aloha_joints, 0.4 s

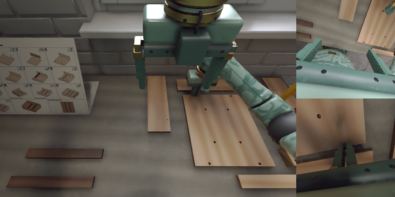R joints 56 27 -43 88 97 -133 87, 540 -209 38, 0 0 -100, -1 100 0, 6. L joints 135 5 -91 103 155 -102 128, 343 -50 331, 0 0 -100, 0 -100 0, 110. Torso joints 259. Base. Head 0 55. Camera 169 0 523, 57 0 -82, 0 -100 0
[2.351, 0.085, -1.595, 1.794, 2.703, -1.778, 2.225, 1.00, 0.969, 0.478, -0.757, 1.539, 1.698, -2.318, 1.511, 0.06, 0.259, 0.000, 0.000, 0.000, 0.000, 0.960]

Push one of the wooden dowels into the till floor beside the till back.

[2.351, 0.084, -1.595, 1.788, 2.705, -1.782, 2.222, 1.00, 0.948, 0.465, -0.751, 1.512, 1.650, -2.283, 1.468, 0.00, 0.259, 0.000, 0.000, 0.000, -0.002, 0.960]
